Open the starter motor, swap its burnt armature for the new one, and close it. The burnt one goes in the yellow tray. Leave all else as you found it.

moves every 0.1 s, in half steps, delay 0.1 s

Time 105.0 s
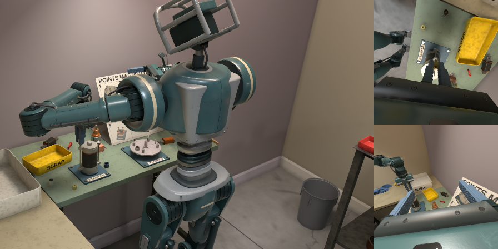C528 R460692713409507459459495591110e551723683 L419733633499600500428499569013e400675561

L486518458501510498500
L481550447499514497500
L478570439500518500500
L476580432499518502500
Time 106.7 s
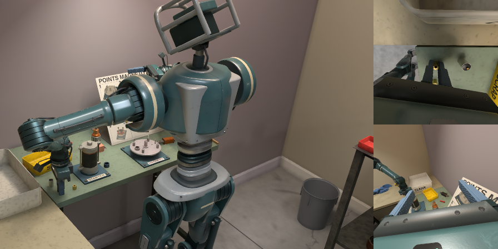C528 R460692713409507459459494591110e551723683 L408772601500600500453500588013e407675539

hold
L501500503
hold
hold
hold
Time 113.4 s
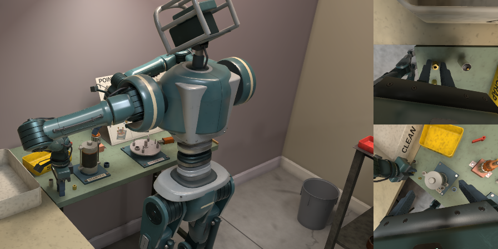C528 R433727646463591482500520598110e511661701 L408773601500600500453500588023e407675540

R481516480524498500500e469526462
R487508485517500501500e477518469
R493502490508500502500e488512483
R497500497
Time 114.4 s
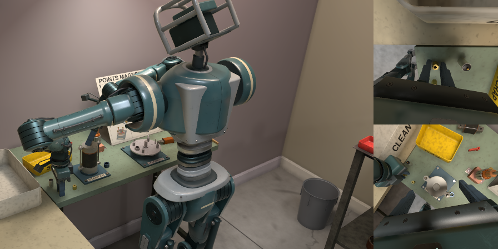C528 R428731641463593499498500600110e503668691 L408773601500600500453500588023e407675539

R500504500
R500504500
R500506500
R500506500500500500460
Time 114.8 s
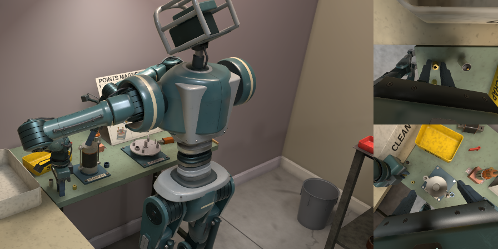C528 R428732641463593499498500600097e503668691 L408773601500600500453500588023e407675539

R500506500500500500460
R498506499500500500460
R498508499500500500460
R500508500500500500464
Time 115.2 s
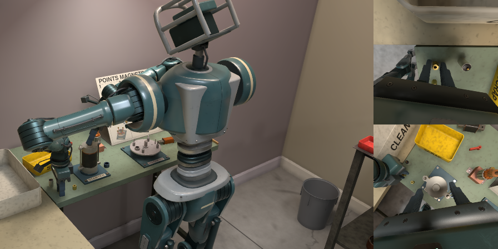C528 R428734641463593499498500600061e503669691 L408773601500600500453500588023e407675539

R500506500
R499506502
R500508500
R500508500
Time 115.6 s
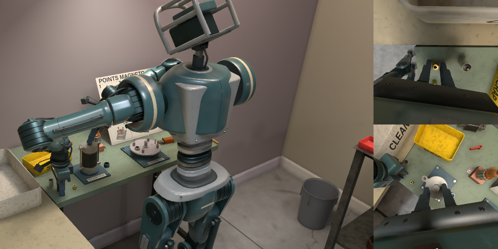C528 R428735641463593499498500600030e503670690 L408773601500600500453500588023e407675539

R500506500
R500506500
R500506500
R500508500
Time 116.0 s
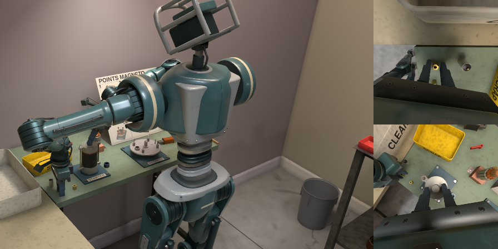C528 R428737641463593499498500600030e503671690 L408773601500600500453500588023e407675539

R500506500
R500506500
hold
R500504500
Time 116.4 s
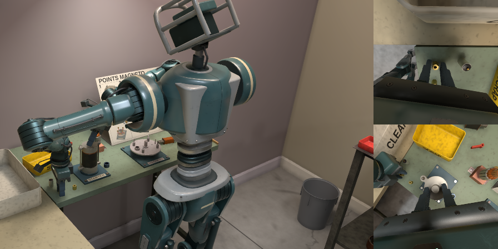C528 R428738641463593499498500600030e503672690 L408773601500600500453500588023e407675539

hold
hold
hold
R500500500500500500470
hold
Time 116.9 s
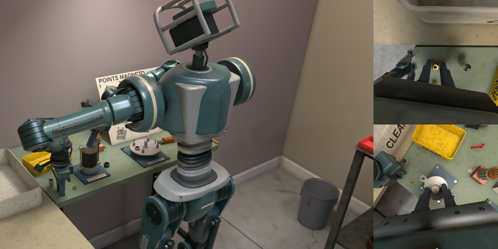C528 R428738641463593499498500600029e503672690 L408773601500600500453500588023e407675539

hold
hold
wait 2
R500488500 L500488500
R500472500 L500474500500502500500
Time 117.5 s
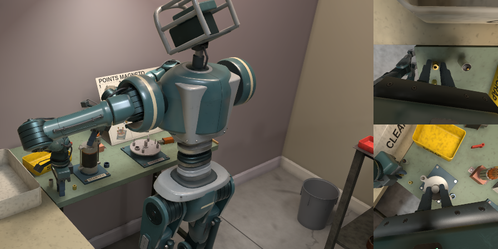C528 R428738641463593499498500600020e503672690 L408773601500600500453500588023e407675539

R500452500 L502468505506512501500
R504440500 L502470510512522499500
R515436505 L502476514514528498500
R529444509500502500500 L502484514517532497500
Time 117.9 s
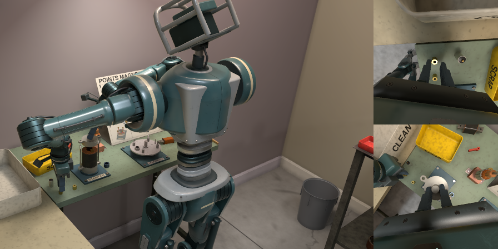C528 R428729641463593499498500600020e503667691 L408767602500600504460496592023e407672536

R549472518500506500500 L504486515517534497500
R566504524500506500500 L504486515516534499500
R578534527500506500500 L504486515518532499500
R582554527500508500500 L504486515519532498500
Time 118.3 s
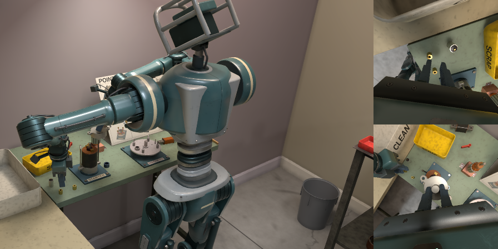C528 R438723644463593500501500600020e509663699 L409764605505599516484485598023e408669533

R580566526500508500500 L503486512517534497500
R574574526501506498500 L504486515517534497500
R561584521501506498500 L504486515518534499500
R548592516e533548509 L505486513518534499500
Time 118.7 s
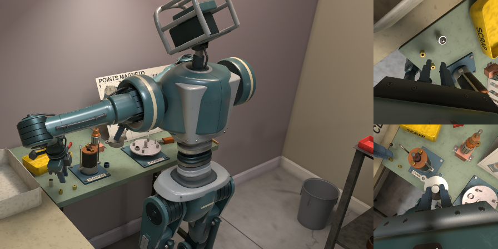C528 R455736650463593502506500600020e521671707 L410760608512596527508472596023e409667531

R534594511500502500500e526548501 L506486511517534497500
R521592507500502500500e519550493 L505486513517534497500
R512578503e510544489 L505486513518534499500
R504556500e503532488 L505486513518534499500
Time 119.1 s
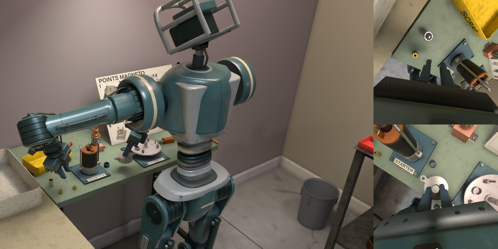C528 R463757653463593503509500600020e527682707 L411757611522591535530460586023e410666530

R500536500e502520492 L506484511517534497500
R500522500 L508484512517534497500
R499510502 L506486511518534499500
L506486511518532499500
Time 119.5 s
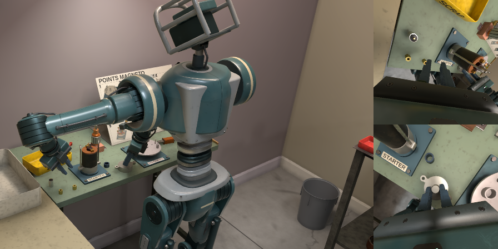C528 R463766653463593503509500600020e527687705 L412754614532586539550449570023e409667531

L505486513518532499500
L505484513520532500500
L503484512523530502500
L503484512526526505500
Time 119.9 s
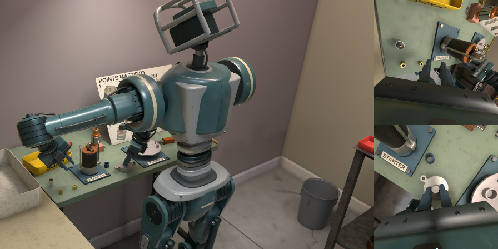C528 R463766653463593503509500600020e527687705 L413751617543580542564441549023e409668533

L503484512529524509500
L502484514531522510500
L502484514531520510500
L502484514531520510500
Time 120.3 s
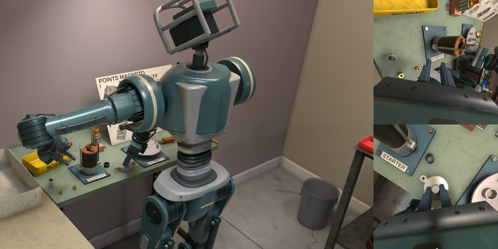C528 R463766653463593503509500600020e527687705 L414747620547573550574437523023e409668532

L502484514531518510500
L502484514531518510500
L502484514531520510500
L503484512531520510500
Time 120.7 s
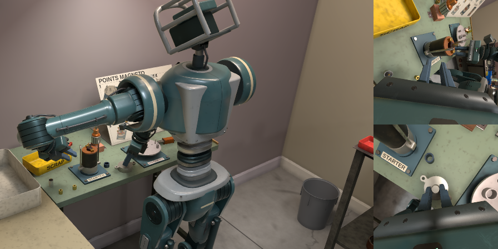C528 R463766653463593503509500600020e527687705 L414744623550564559580440497023e409669531

L505484513531520510500
L503484512531520510500
L503482512533520511500
L503482512531518510500
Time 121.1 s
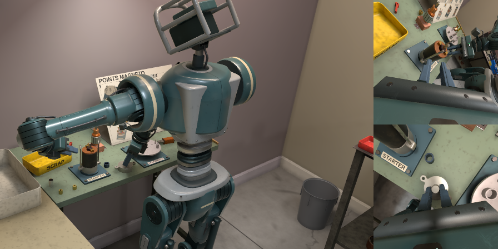C528 R463766653463593503509500600020e527687705 L415740626555553564582450472023e409671532

L506484511531518510500
L503484512531518510500
L504484511531520510500
L504482511531520510500e496514514
